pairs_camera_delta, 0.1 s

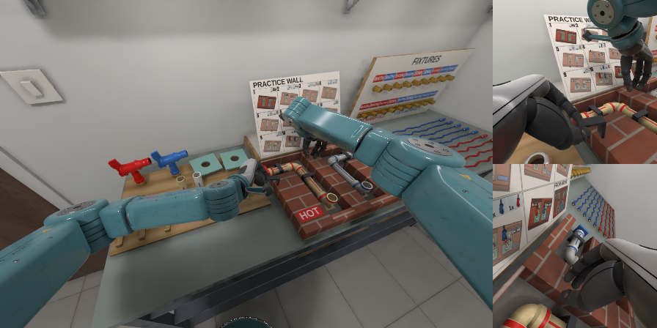R 251 -36 639, 3 74 67, 96 -21 19, 11, tips 16 34 124, 24 60 125, 7 60 125. L 65 45 528, 63 33 71, 17 83 -54, 4, tips 15 -33 124, 16 -60 125, 7 -44 65. Base. Head 0 43. Camera 508, 0 -73 -68

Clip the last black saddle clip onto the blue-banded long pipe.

R: position x=+1 y=+0 z=+0 grip=+1 thumb thumb_x=+0 thumb_y=+0 thumb_z=+0 index index_x=+0 index_y=+0 index_z=+0 middle middle_x=+0 middle_y=-1 middle_z=+0 | L: position x=+0 y=+0 z=+0 grip=-4 thumb thumb_x=+1 thumb_y=-7 thumb_z=-2 index index_x=+1 index_y=+7 index_z=-2 middle middle_x=+0 middle_y=+0 middle_z=+0 | base forward=+2 left=-15 turn_left=+0.4
